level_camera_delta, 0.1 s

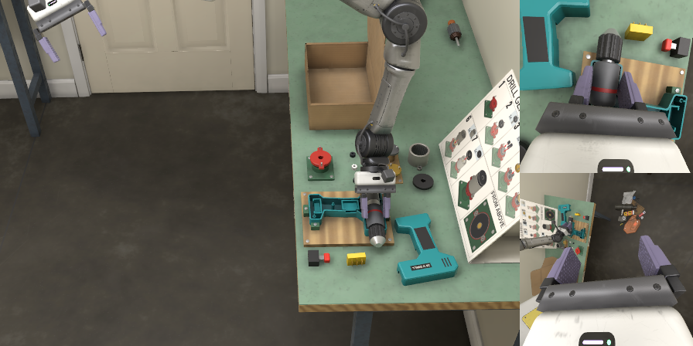R -379 848 1214, 45 78 -43, -87 29 -38, 94. L 250 1393 1241, 0 72 -70, -100 0 0, 42. Base. Camera 1453, -2 71 71, 100 3 0

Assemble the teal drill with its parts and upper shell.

R500500500 L500501500500500500515 B500500500
